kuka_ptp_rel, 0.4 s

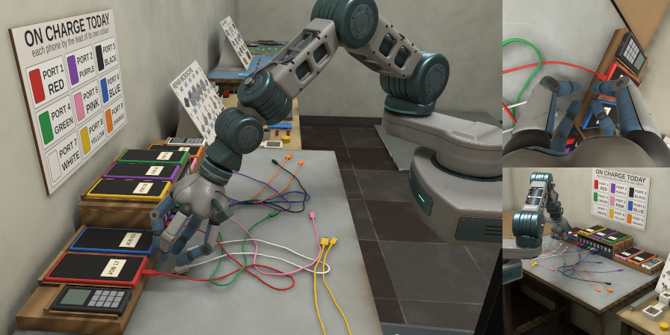R joints 45 -84 53 82 4 12 50, 658 239 55, 46 29 -84, 88 -28 38, 32, tips 0 -26 157, 26 0 157, 0 25 157, -26 0 157. Torso joints 591. Base. Camera 432 862 530, 11 -90 -42, -99 -12 0

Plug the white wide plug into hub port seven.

PTP_REL {A1 2.77, A2 -2.95, A3 -3.96, A4 3.50, A5 0.52, A6 -1.54, A7 1.66}
GRIP(23.2)
SET_thumb({thumb_x 0.0, thumb_y 5.4, thumb_z 0.2})
SET_index({index_x -5.1, index_y 0.0, index_z 0.0})
SET_middle({middle_x 0.0, middle_y -3.3, middle_z 0.1})
SET_ring({ring_x 3.9, ring_y 0.0, ring_z 0.0})
